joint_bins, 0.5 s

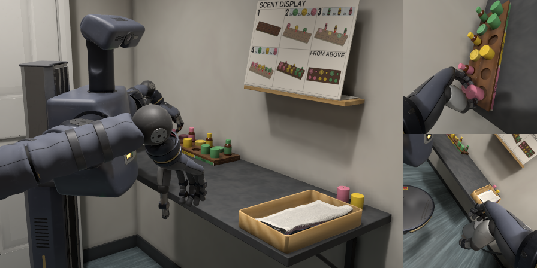R joints 83 105 -63 131 128 -75 -39, 304 -323 973, 0 0 -100, 39 92 0, 62, tips 15 9 125, 21 85 125, 4 85 126, -13 86 122, -27 88 109. L joints 112 131 -87 71 98 -78 -68, 115 788 868, 0 21 -98, -100 3 0, 31, tips 16 -25 124, 24 -71 125, 6 -70 124, -10 -43 56, -22 -42 51. Torso joints 571. Base. Camera 436 -1190 1342, -9 97 -24, 100 9 1

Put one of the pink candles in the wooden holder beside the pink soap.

128 128 128 128 128 128 128 165 128 128 128 128 128 128 128 128 128 128 128 128 128 128 128 126 113 128 102 138 111 128 43 127 128 128 128 128 128 128 128 128 128 128 128 128 128 128 128 128 128 128
